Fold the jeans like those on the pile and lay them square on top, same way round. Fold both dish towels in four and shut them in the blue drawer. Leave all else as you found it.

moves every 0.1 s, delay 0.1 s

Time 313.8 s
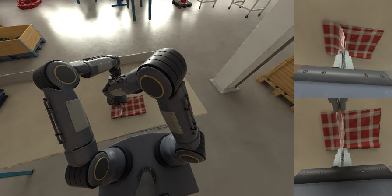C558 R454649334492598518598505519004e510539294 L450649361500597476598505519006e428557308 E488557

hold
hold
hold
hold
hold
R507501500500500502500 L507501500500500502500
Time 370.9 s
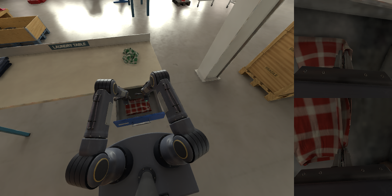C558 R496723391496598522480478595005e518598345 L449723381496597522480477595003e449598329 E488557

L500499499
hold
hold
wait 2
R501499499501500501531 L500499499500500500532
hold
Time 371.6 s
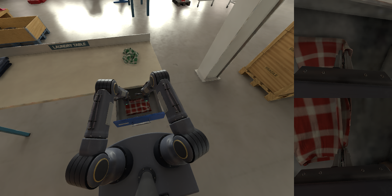C558 R495723391495597522480477595005e518597345 L449723381495597522480477595003e450598329 E488557

R501499500500500500500
R500499500
hold
hold
hold
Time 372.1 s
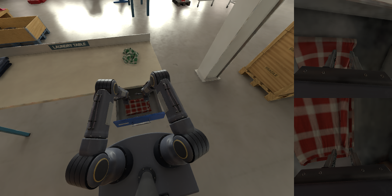C558 R496723391495597522480478595036e518597345 L449723381495597522480477595035e450598329 E488557

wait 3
R498500505503500501500 L499500505503500500500
R497501511507500501500 L497500512506500500500
R496499516509500502500 L496498517509500501500
R495494517510500502500 L496495517510500502500
R498487510 L498488510507500502500
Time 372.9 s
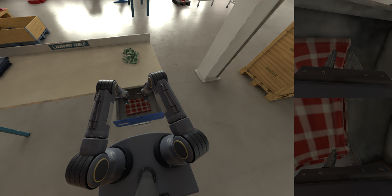C558 R494723397493594533481467592036e514598343 L448722387494594532480467592035e452599329 E488557

R499481501 L500481501
R501474497 L501474497500500500500
R501472496499500500500 L501472496
R501473495498500500500 L501473495498500499500
R501475494497500499500 L501475494496500499500
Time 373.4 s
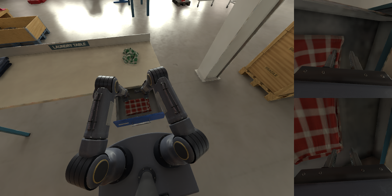C558 R494711397493594533481466592036e515588342 L448711387493594534480466592035e452588327 E488557

R501476493496500499500 L501476493495500499500
R502477492495500499500 L501477492496500499500
R503477490495500499500e509482496 L502477490496500499500
R502477490495500499500 L502477489495500499500
R501477489495500499500 L502477489495500499500
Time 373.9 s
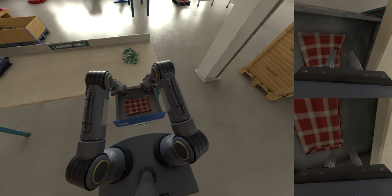C558 R495699393494596526480474594036e520577339 L448699383495596526480474594035e449577323 E488557

R502478488495500499500 L502477489495500499500e491483492
R503478487496500499500 L503478487495500499500e492483492
R503479487496500499500 L502479487496500499500e494484492
R502482489496500499500 L503483489497500500500e496488493
R501488492 L502488492497500500500e497493495
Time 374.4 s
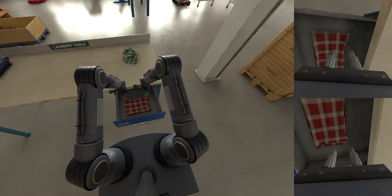C558 R496688387496598518480481596036e524568336 L450688377497598519480481596035e446568319 E488557

R501494496 L501493495
R500497498
hold
hold
R502489499500500500503 L499490498500500500503
R504477500500500500506 L497478496500500500506
